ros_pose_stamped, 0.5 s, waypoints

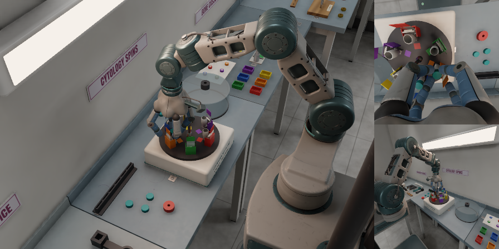R 482 -61 147, 0 -1 -100, 77 64 0, 46, tips 0 -20 158, 20 0 157, 0 44 157, -19 0 157. Base. Camera 25 736 1055, 33 -64 -69, -89 -45 -1
pose: {position: {x: 0.4816, y: -0.0607, z: 0.1473}, orientation: {x: 0.426, y: 0.905, z: -0.002, w: 0.002}}
gripper: {position: 0.0455}
thumb: {thumb_x: 0.0000, thumb_y: -0.0200, thumb_z: 0.1579}
index: {index_x: 0.0201, index_y: 0.0000, index_z: 0.1572}
middle: {middle_x: 0.0000, middle_y: 0.0445, middle_z: 0.1571}
ring: {ring_x: -0.0191, ring_y: 0.0000, ring_z: 0.1571}
base: {forward: 0.0000, left: 0.0000, turn_left: 0.000}

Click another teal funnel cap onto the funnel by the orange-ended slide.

pose: {position: {x: 0.4816, y: -0.0608, z: 0.1466}, orientation: {x: 0.426, y: 0.905, z: -0.002, w: 0.002}}
gripper: {position: 0.0518}
thumb: {thumb_x: 0.0000, thumb_y: -0.0260, thumb_z: 0.1579}
index: {index_x: 0.0267, index_y: 0.0000, index_z: 0.1574}
middle: {middle_x: 0.0000, middle_y: 0.0449, middle_z: 0.1571}
ring: {ring_x: -0.0266, ring_y: 0.0000, ring_z: 0.1572}
base: {forward: 0.0001, left: 0.0000, turn_left: 0.000}
